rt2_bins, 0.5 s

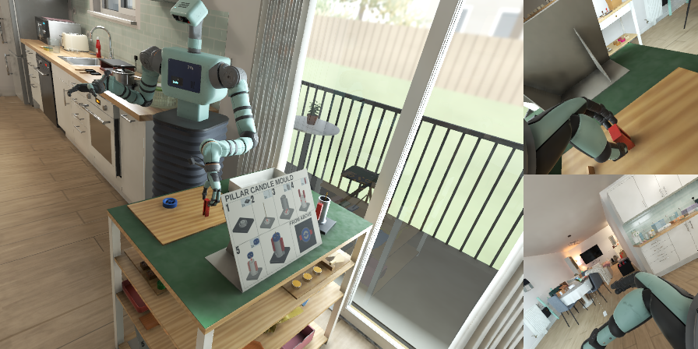R 371 -325 329, 72 66 -20, 68 -74 3, 81, tips 13 -10 103, 18 89 104, 3 90 105. L 457 397 77, 15 -21 -97, -39 -91 14, 32, tips 12 -17 104, 20 -62 106, 5 -62 105. Base. Camera 1422 911 723, -87 -28 -42, -37 92 16

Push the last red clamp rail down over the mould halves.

0 128 128 128 128 128 128 0 128 128 128 128 128 128 128 128 128 128 128 125 128 128 128 183 129 124 128 128 133 128 128 132 128 128 128 128
